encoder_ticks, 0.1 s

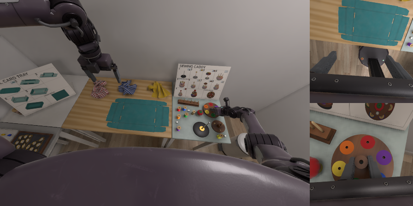R joints 27 34 -5 27 -43 -8 6, 569 -477 36, 56 18 -81, 31 -95 0, 27. L joints 139 45 -131 109 -77 30 145, 463 248 463, 0 0 -100, 0 -100 0, 110. Torso joints 875. Base. Camera 125 2 821, 52 3 -85, 5 -100 0
2353,2435,1990,2352,1555,1955,2116,27,3629,2560,557,3284,1176,2386,3698,110,875,0,0,2048

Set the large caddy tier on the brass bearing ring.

2253,2449,2043,2534,1555,1888,2215,0,3630,2561,557,3286,1175,2385,3698,110,875,0,0,2048
